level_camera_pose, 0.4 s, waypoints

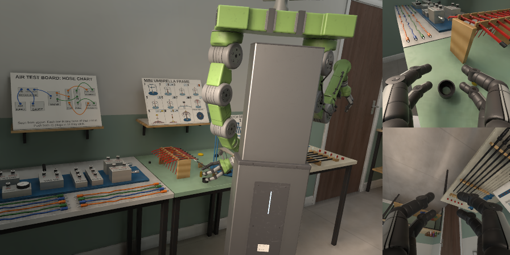R 862 200 1661, 31 88 35, -84 9 53, 39, tips 18 -28 147, 18 27 146, -18 27 146, -18 -27 146. L 120 592 1516, -88 47 -1, -1 0 100, 53, tips 18 35 146, 18 -34 147, -18 -34 146, -18 34 147. Base. Camera 639, 2 22 98, 100 -7 0
R716550665531588535416509553039t500500500i500500500m500500500r500500500 L530648629412547499499500600053t500500500i500500500m500500500r500500500 B500500500

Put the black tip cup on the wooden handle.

Ri500501501m500501501r500499501 L530652629412547499499500600053
